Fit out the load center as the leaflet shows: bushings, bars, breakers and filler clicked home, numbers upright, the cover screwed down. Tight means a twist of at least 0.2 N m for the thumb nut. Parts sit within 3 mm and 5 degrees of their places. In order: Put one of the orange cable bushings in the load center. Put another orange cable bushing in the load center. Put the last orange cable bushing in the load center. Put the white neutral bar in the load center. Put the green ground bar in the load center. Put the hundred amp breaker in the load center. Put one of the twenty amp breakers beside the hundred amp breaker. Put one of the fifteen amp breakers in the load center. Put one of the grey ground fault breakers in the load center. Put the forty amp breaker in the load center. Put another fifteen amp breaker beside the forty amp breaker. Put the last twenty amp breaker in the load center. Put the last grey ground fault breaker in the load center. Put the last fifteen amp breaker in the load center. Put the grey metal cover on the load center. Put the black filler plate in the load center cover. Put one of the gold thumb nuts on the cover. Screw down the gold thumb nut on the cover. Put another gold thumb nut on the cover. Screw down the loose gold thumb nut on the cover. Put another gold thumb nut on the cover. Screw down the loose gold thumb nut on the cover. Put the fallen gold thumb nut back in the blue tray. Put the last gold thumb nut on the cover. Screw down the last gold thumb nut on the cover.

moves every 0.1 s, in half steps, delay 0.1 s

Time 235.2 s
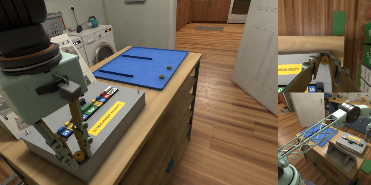C534 R455582312501600500439501421034e384458398

hold
R500500500500482500500
R500500500500450500500
R500500500500426500500
R500500500500416500500
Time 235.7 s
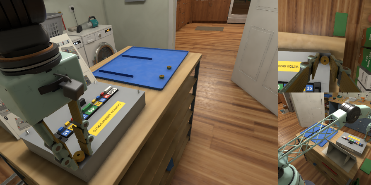C534 R455582312501600501451501413035e384458398

R500500500500416500500
R500500500498416499500
R500500500498416499500
R500500500500416500500
R500500500500416500500
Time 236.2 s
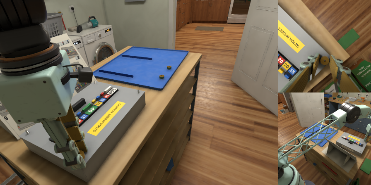C534 R455582312501600500524500403035e384458398

R500502500500416500500
R500498500500416500500
R500500500500416500500
R500500500500416500500
R500500500498418499500
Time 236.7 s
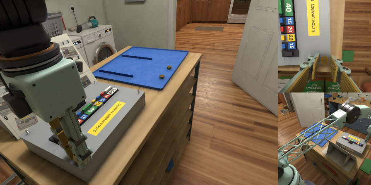C534 R455582312500600501584500446035e385458398

R502500501498418499500
R499500502500416500500
R500498500500416500500
R501500498500416500500
R500500500500416500500
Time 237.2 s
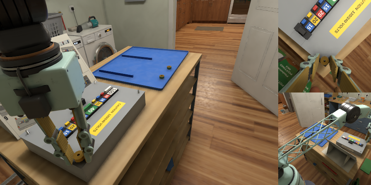C534 R455582312500600500598500518035e385458398

R500500500500416500500
R500500500500416500500
R500500500500416500500
R500500500500416500500
R500500500501416498500
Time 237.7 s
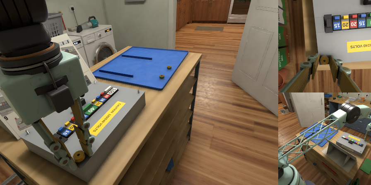C534 R455582312500600501559499581035e385458398

R500500500501418498500
R500500500498418499500
R500498500498416499500
R500500500498416499500
R498502499500416500500
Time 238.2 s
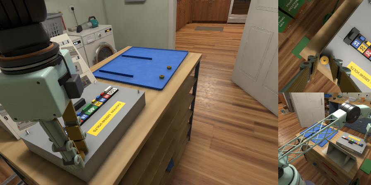C534 R455582312501600500487500599035e384458398

R500500500500418500500
R500498500500418500500
R500500500500416500500
R500500500498416499500
R500500500498416499500
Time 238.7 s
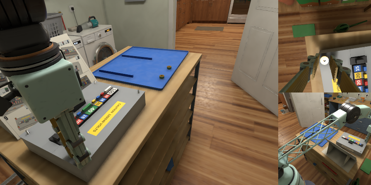C534 R455582312500600501423500564035e385458398

R500500500500416500500
R500500500500416500500
R500502500500424500500
R499498502500454500500
hold
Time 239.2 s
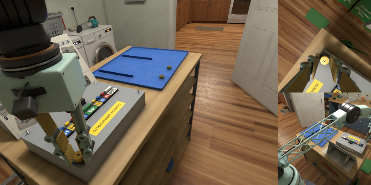C534 R455582312500600500400500495035e385458398

hold
R500500500500502500465
hold
hold
hold
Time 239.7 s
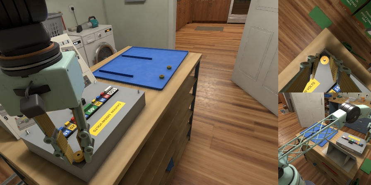C534 R455582312500600500401500488035e385458398

hold
hold
hold
R500500500500520500500
R500500500500552500500
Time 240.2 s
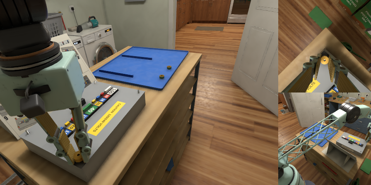C534 R455582312500600500401500488024e385458398

R500500500500576500500
R500500500500584500500
R500502500500584500500
R500502500500584500500
R500502500500584500500
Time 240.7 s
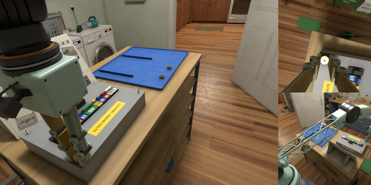C534 R455582312500600500412500548024e385458398

R500502500502584501500
R500502500502584501500
R498502499500584500500
R498502499500584500500
R499502502502584501500
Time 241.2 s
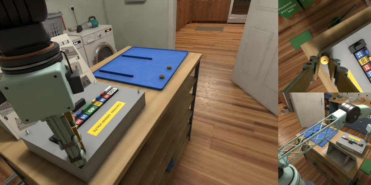C534 R456582312501600500469500595024e385458398

R499502502502584501500
R499502502502584501500
R497502501502584501500
R499502502502584501500
R499502502502584501500
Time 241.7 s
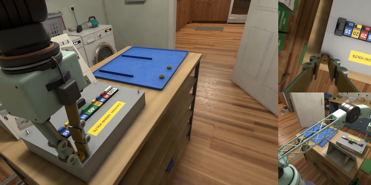C534 R456582312501600500543500590024e385458398

R499502502502584501500
R499502502503584499500
R499502502503584499500
R499502502503584499500
R499502502503584499500
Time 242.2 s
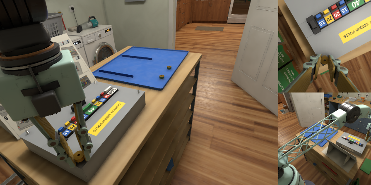C534 R455582312500600500593500536024e385457398

R499502502503582499500
R501502503503582499500
R501502503503584499500
R501502503503584499500
R501502503503584499500
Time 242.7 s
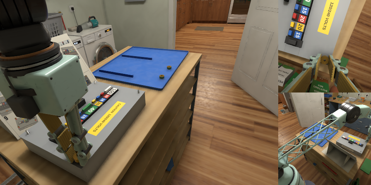C534 R455582312500600500593500463024e385458398

R501502503503584499500
R501502503503584499500
R501502503503584499500
R501502503503584499500
R502502501502584501500
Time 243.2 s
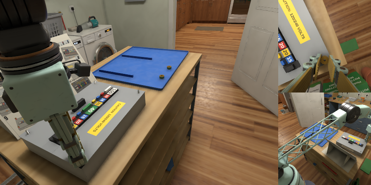C534 R455582312500600500542500409024e384458398

R502502501502584501500
R502502501501584498500
R502502501501584498500
R502502501501584498500
R502502501502574501500
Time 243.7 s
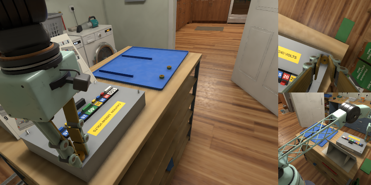C534 R455582312500600500468500405024e385458398

R502502501503544499500
hold
hold
R502502501500500500511
hold
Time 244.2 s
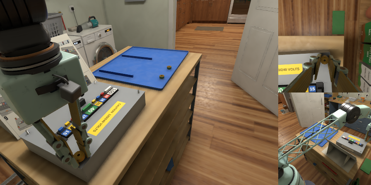C534 R455582312500600500438500422024e385458398

hold
R500500500501498498500
hold
R498498499500476500500
R501500498500444500500
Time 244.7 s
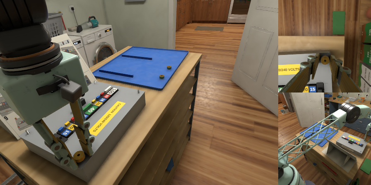C534 R455582312501600501438501421035e385458398

R501500498500422500500
R500500500500416500500
R499500502498416499500
R500500500499416497500
R500500500500416500500
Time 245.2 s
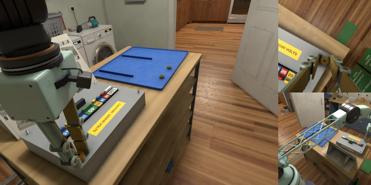C534 R455582312500600500497500400035e385458398

R500500500500416500500
R502500501500416500500
R498498499500416500500
R500500500500416500500
R500502500500416500500
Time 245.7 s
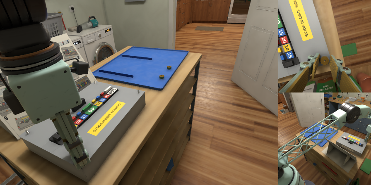C534 R455582312500600500567500425035e385458398

R500500500498416499500
R500502500500418500500
R500498500500418500500
R501498498500416500500
R500500500500416500500
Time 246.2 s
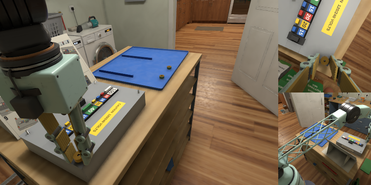C534 R455582312500600500600500491035e385458398

R499500502500416500500
R500502500501416498500
R500500500501416498500
R500500500498416499500
R500500500498416499500
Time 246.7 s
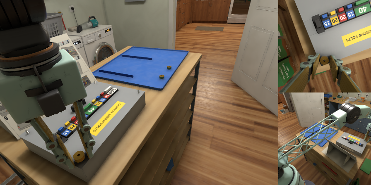C534 R455582312501600501579499562035e384458398

R500498500498416499500
R499500497500418500500
R500500500500418500500
R500500500500416500500
R500500500500416500500
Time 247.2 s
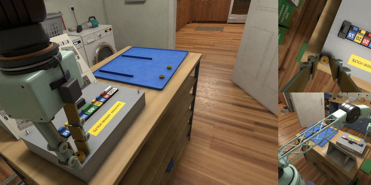C534 R455582312501600501515499599035e384458398

R500500500498416499500
R500500500498416499500
R499500502500416500500
R500500500500416500500
R500500500500434500500
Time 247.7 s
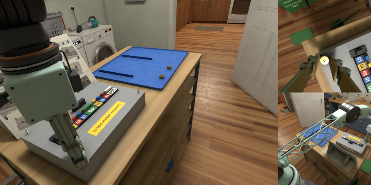C534 R455582312501600500443500582035e384458398

R500498500500468500500
R500500500500492500500
hold
hold
R500500500500502500465
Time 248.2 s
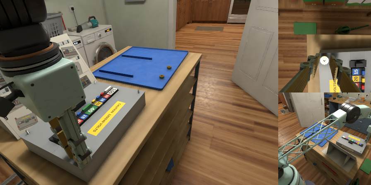C534 R455582312500600501421500561035e384458398

hold
hold
hold
hold
hold
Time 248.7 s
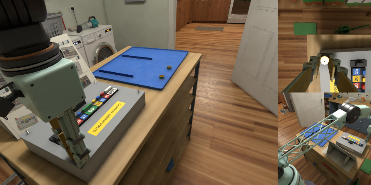C534 R455582312500600501422500562024e384458398

R500500500500518500500
R500500500500550500500
R500500500500574500500
R500500500500582500500
R500500500500584500500
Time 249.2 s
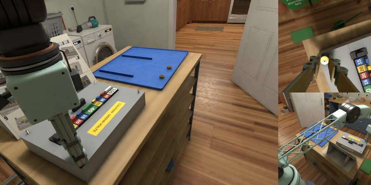C534 R455582312501600500450500586024e384458398

R500500500502584501500
R500500500502584501500
R500500500502584501500
R499500502502584501500
R499500502502584501500
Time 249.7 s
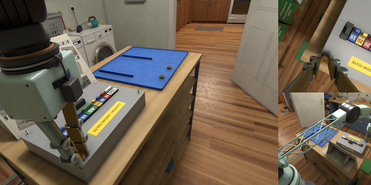C534 R455582312501600500523500597024e384458398

R499500502502584501500
R499500502502584501500
R499500502502582501500
R499500502503582499500
R499500502503584499500
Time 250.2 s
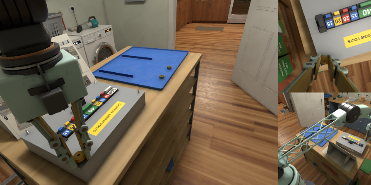C534 R455582312500600499583500556024e385457398

R499500502503584499500
R499500502503584499500
R499500502503584499500
R499500502503584499500
R499500502503584499500
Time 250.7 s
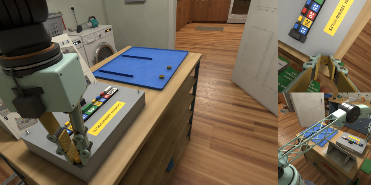C534 R455582312500600499599500483024e385457398

R499500502503584499500
R499500502503584499500
R501500503503584499500
R502500501503584499500
R502500501503584499500
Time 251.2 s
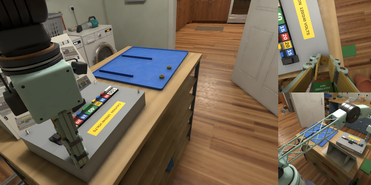C534 R455582312500600500560500420024e385458398

R500500500502584501500
R500500500502584501500
R502500501502584501500
R502500501502584501500
R502500501503584499500
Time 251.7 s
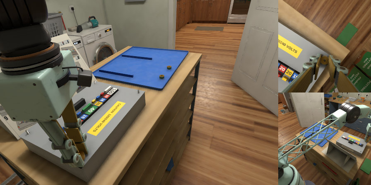C534 R455582312500600500489500401024e385458398

R500500500501582498500
R500500500500570500500
R502500501502540501500
hold
hold
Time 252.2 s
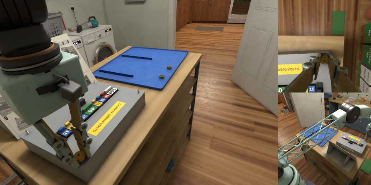C534 R455582312500600500438500421024e385458398

R500500500501500498511
hold
hold
hold
R500500500500498500500
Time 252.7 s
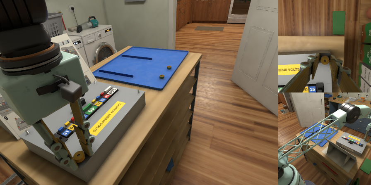C534 R456582312501600501438501421035e385458398

R500500500500472500500
R500500500500440500500
R500500500500420500500
R500500500498416499500
R500500500498416499500
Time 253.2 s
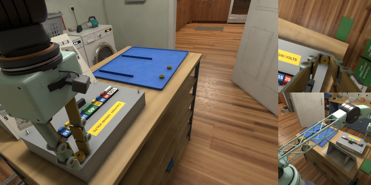C534 R455582312500600501477501403035e385458398

R499500502500416500500
R500500500500416500500
R500500500500416500500
R500498500500416500500
R500500500500416500500
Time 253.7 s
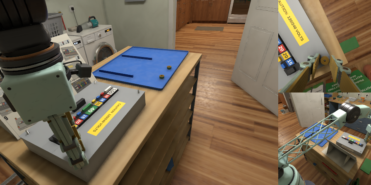C534 R455582312500600500550500413035e385458398

R500502500500418500500
R500500500500418500500
R500500500500416500500
R500500500500416500500
R500500500501416498500
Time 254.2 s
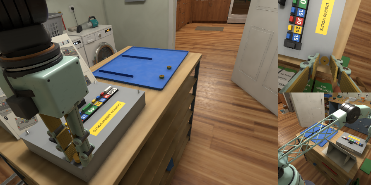C534 R455582312500600500596500471035e385458398

R500500500501416498500
R498500499498416499500
R500500500498416499500
R500498500500416500500
R500500500500416500500
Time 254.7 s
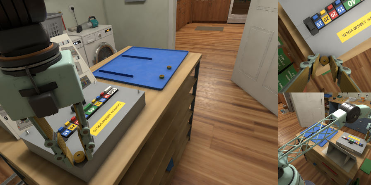C534 R455582312501600500590499544035e384458398

R500500500500418500500
R500500500498418499500
R500500500500416500500
R500500500500416500500
R501500498500416500500
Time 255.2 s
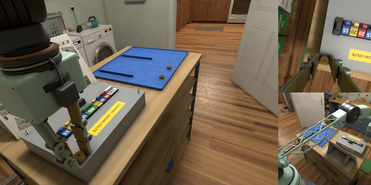C534 R455582312500600501535499594035e384458398

R500502500498416499500
R499500502498416499500
R499498502500418500500
R500500500500416500500
R501500498500416500500
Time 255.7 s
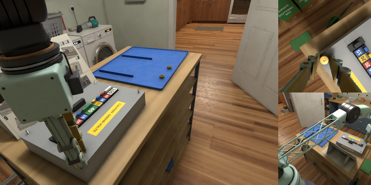C534 R455582312500600501462500592035e385458398

R500498500500416500500
R500500500500438500500
R500502500500470500500
R500500500
hold
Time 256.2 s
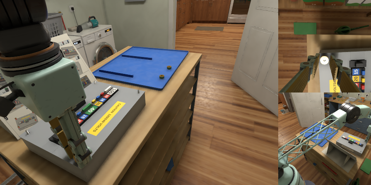C534 R455582312500600500421500561035e385458398

R500500500500502500465
R500500500
hold
hold
hold
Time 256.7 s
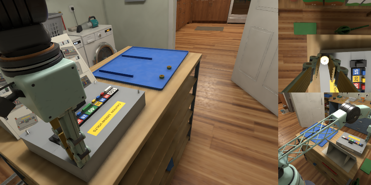C534 R455582312500600500421500562024e385458398

hold
hold
R500498500500522500500
R500498500500554500500
R500498500500578500500
R500500500500586500500
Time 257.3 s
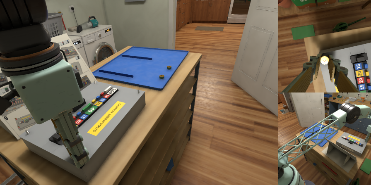C534 R455582312500600500439500579024e385458398

R500500500500588500500
R500500500500586500500
R499500502500586500500
R499500502502586501500
R499500502502586501500
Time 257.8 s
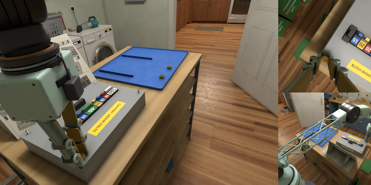C534 R455582312501600500512500599024e384458398

R499500502502586501500
R499500502502586501500
R499500502502586501500
R499500502502586501500
R499500502502586501500
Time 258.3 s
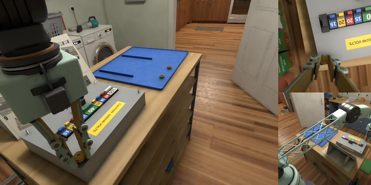C534 R455582312501600500578500562024e384457398

R499500502502586501500
R499500502503586499500
R499500502503586499500
R499500502503586499500
R501500503503586499500
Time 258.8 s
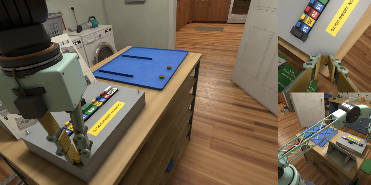C534 R455582312500600500599500490024e385457398

R501500503503586499500
R501500503503586499500
R499500502503586499500
R500500500503574499500
R500500500503564499500
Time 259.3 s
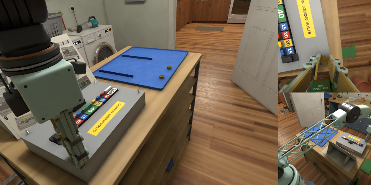C534 R455582312500600500564500423024e385458398

R502500501502556501500
R502500501502556501500
R502500501502554501500
R502500501500554500500
R502500501500556500500
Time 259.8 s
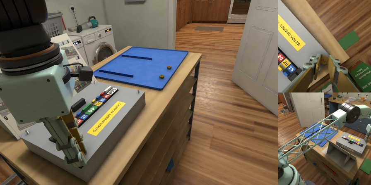C534 R455582312500600500519500402024e385458398

R502500501502552501500
R502500501500532500500
R502500501501512498500
hold
hold
